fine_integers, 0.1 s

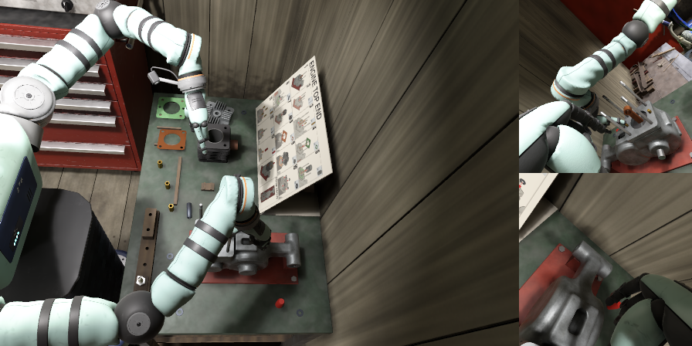R 603 -10 940, -27 -4 -96, 92 -29 -25, 53, tips 11 -6 103, 13 81 105, 5 36 62. L 472 186 1083, 8 -19 -98, -37 91 -21, 49, tips 13 3 105, 12 -81 106, 5 -37 62. Base. Camera 512 -331 1797, 12 51 -85, 99 -2 13
60299,-964,93999,-23957,-17878,3714,5275,1068,-643,10341,1281,8150,10508,537,3634,6235,47184,18629,108254,-5924,30243,-3201,4907,1310,270,10486,1233,-8117,10562,504,-3676,6199,0,0,0

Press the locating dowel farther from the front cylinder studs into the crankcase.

60417,-1038,92943,-24217,-17940,3537,3873,2020,943,10597,1285,8170,10505,535,3632,6242,47332,18627,108221,-5929,30260,-3198,4884,1243,296,10500,1239,-8113,10564,505,-3687,6195,-7,12,2
